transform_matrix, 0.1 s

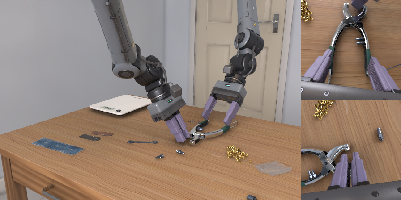R 202 -132 22, 47 10 -88, -29 -92 -26, 10. L 251 28 36, -21 -65 -73, -95 31 0, 72. Base. Camera 525 -923 366, -46 85 -27, 88 47 -1
right matrix: 0.834 -0.288 0.471 0.202 -0.373 -0.923 0.097 -0.132 0.407 -0.256 -0.877 0.022; gripper: 0.010
left matrix: -0.225 -0.952 -0.208 0.251 -0.700 0.306 -0.645 0.028 0.678 0.000 -0.735 0.036; gripper: 0.072
base: 0.000 0.000 0.000

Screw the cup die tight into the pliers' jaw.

right matrix: 0.856 -0.296 0.423 0.202 -0.291 -0.954 -0.079 -0.129 0.427 -0.056 -0.902 0.022; gripper: 0.000
left matrix: -0.230 -0.951 -0.205 0.247 -0.713 0.308 -0.630 0.032 0.662 0.002 -0.749 0.025
